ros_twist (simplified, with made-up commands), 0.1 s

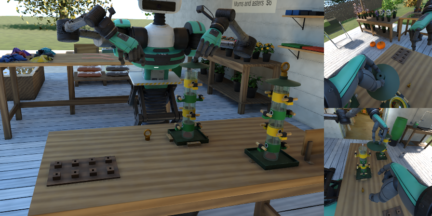R 480 -218 362, -37 21 -90, 50 87 0, 45, tips 15 6 125, 15 88 126, 7 43 74, -10 40 66, -21 39 59. L 532 25 382, -19 -38 -90, -88 47 -1, 14, tips 15 -24 125, 16 -60 126, 7 -45 63, -10 -42 56, -22 -41 51. Base. Camera 1602 -411 546, -92 26 -31, 26 96 3

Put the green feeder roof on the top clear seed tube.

right_twist: {linear: {x: 0.000, y: 0.000, z: 0.000}, angular: {x: 0.00, y: 0.00, z: 0.00}}
right_gripper: {position: 0.045}
right_thumb: {thumb_x: 0.000, thumb_y: 0.000, thumb_z: 0.000}
right_index: {index_x: 0.000, index_y: 0.000, index_z: 0.000}
right_middle: {middle_x: 0.000, middle_y: 0.000, middle_z: 0.000}
right_ring: {ring_x: 0.000, ring_y: 0.000, ring_z: 0.000}
right_little: {little_x: 0.000, little_y: 0.000, little_z: 0.000}
left_twist: {linear: {x: -0.015, y: -0.006, z: 0.013}, angular: {x: 0.02, y: 0.08, z: -0.08}}
left_gripper: {position: 0.000}
left_thumb: {thumb_x: 0.000, thumb_y: 0.000, thumb_z: 0.000}
left_index: {index_x: 0.000, index_y: 0.000, index_z: 0.000}
left_middle: {middle_x: 0.000, middle_y: 0.000, middle_z: 0.000}
left_ring: {ring_x: 0.000, ring_y: 0.000, ring_z: 0.000}
left_little: {little_x: 0.000, little_y: 0.000, little_z: 0.000}
cmd_vel: {linear: {x: 0.000, y: 0.000}, angular: {z: 0.00}}
